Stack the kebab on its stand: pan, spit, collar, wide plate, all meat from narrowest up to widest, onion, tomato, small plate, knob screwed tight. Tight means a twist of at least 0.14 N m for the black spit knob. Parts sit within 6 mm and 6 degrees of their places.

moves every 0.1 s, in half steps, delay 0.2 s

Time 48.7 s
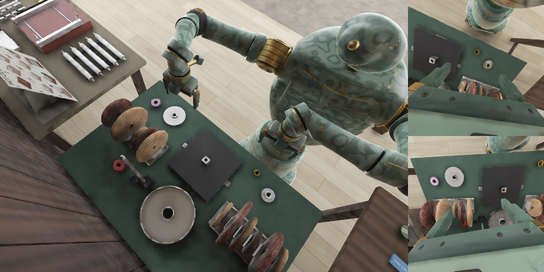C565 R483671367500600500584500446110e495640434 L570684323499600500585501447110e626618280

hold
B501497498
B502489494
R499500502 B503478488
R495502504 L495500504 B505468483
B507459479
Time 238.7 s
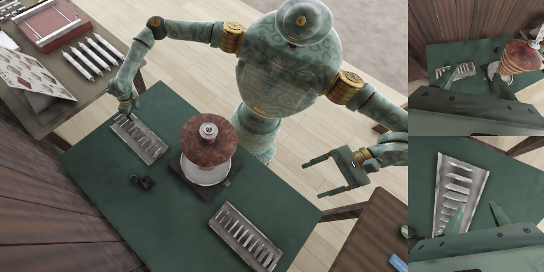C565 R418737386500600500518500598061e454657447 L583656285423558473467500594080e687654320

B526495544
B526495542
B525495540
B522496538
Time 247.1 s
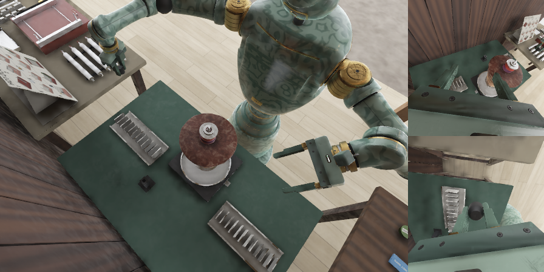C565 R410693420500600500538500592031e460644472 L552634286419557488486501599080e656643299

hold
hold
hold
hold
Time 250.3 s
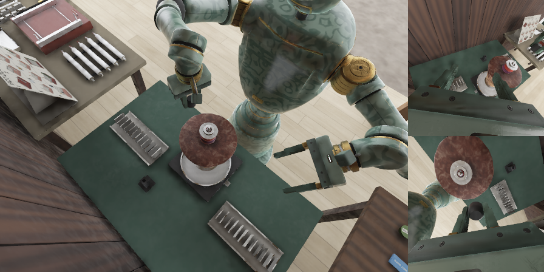C565 R493644344500600501414501450031e476613411 L551633285419558489486500599080e654642299

R550496457497458500500
R536500468500470500500
R518500484500484500500
R507500496
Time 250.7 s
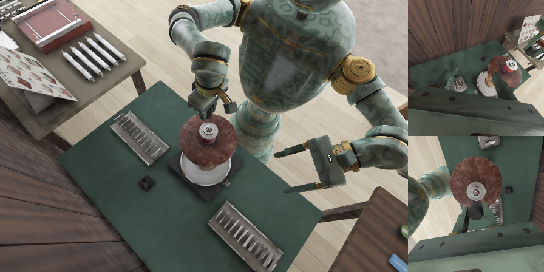C565 R505642333500600500436501423031e486614398 L552633285419558489486500599080e654642299

hold
hold
hold
hold
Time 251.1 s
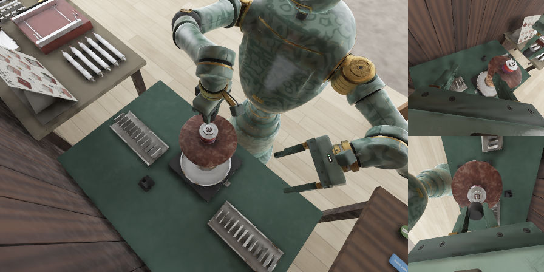C565 R507642332500600500440500420031e489614396 L552633285419558489486500599080e654642299

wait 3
R499498501
hold
R500498503
hold
hold
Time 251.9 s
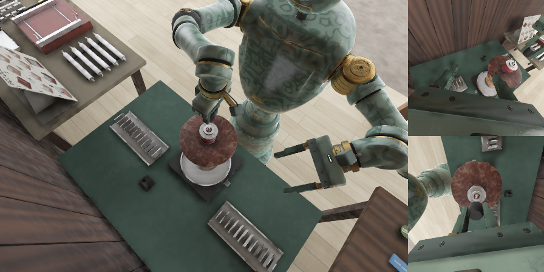C565 R506642332500600500439501420031e489614396 L552633285419558489486500599080e654642299

hold
R500524500
R500550500
R499558499
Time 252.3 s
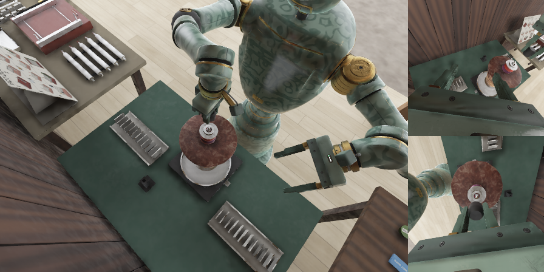C565 R507643332500600500439500420031e488614396 L552633285419558489486500599080e654642299

R500552497
R501540499
R501526501
R500514503
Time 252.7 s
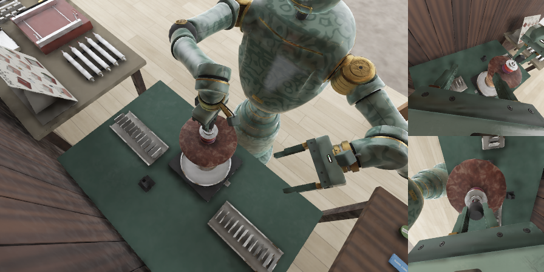C565 R506655331500600501440501420031e486623395 L552633285419558489486500599080e654642299

hold
hold
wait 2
R501504501
R501510501
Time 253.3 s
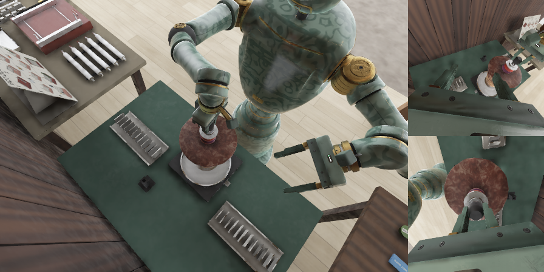C565 R506658332500600500440500420031e485626395 L552633285419558489486500599080e654642299

R500508500
R500502500500508500500
R501498501500546500500
R501498501500586500500
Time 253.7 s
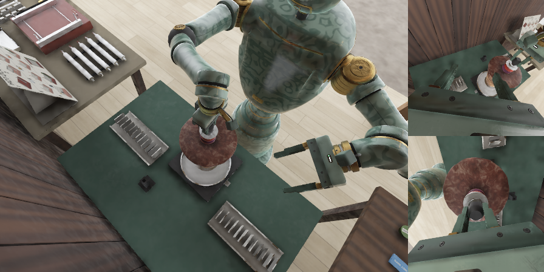C565 R506659331500600501439500421031e484628395 L552633285419558489486500599080e654642299

R501498501500602500500
R501498501501606501500
R501498501501608501500
R501498501500606500500
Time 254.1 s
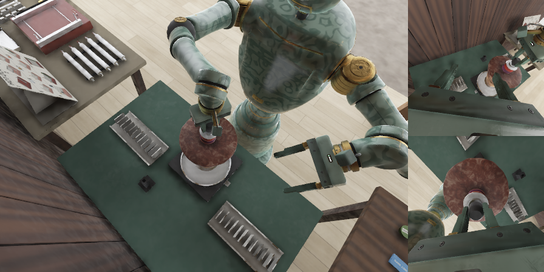C565 R506659331500600500404500472031e484622397 L552633285419558489486500599080e654642299

R501498501500606500500
R500498500503608500500
R500498500503606500500
R501498501501606501500
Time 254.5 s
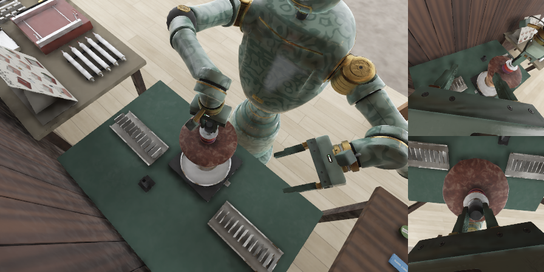C565 R506659331500600500414500550031e485614399 L552633285419558489486500599080e654642299

R501498501501608501500e518458508
R501498501501608501500
R500498500501606501500
R500498500501606501500e505490503
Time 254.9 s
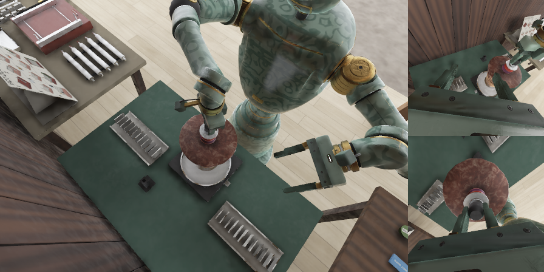C565 R506659331500600500477500597031e488606401 L552633286419558489486500599080e654642299

R500498503500608500500e499498501
R500498503500608500500e499500499
R501498501503606500500e503500497
R501498501501608499500e501498499
